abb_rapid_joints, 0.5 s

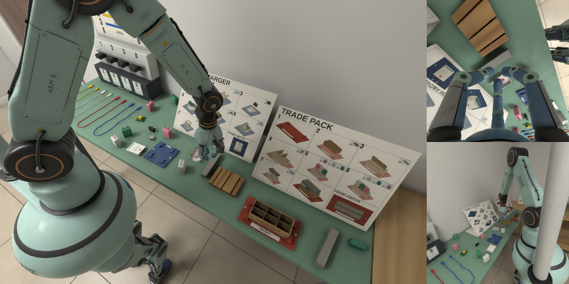R joints 35 25 122 2 29 -153, 336 -245 954, 0 -3 -100, -45 89 -3, 16, tips 0 -16 147, 14 8 147, -14 9 147. Torso joints 322. Base. Camera -69 -494 1537, 59 34 -73, 52 -86 2
MoveAbsJ [35.0,24.5,121.8,1.5,29.5,-153.0], vmax, fine, tool0;
g_MoveTo 16.4;
Set_thumb [0.0,-16.0,146.7];
Set_index [13.6,8.1,146.9];
Set_middle [-14.5,8.5,146.9];
Set_torso [321.9];
Set_base [0.0,0.0,0.0];

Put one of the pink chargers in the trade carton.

MoveAbsJ [16.9,20.5,126.7,0.9,28.7,-147.6], vmax, fine, tool0;
g_MoveTo 16.6;
Set_thumb [0.0,-16.7,146.7];
Set_index [13.2,8.1,146.7];
Set_middle [-14.4,8.4,146.9];
Set_base [-0.3,0.1,0.0];
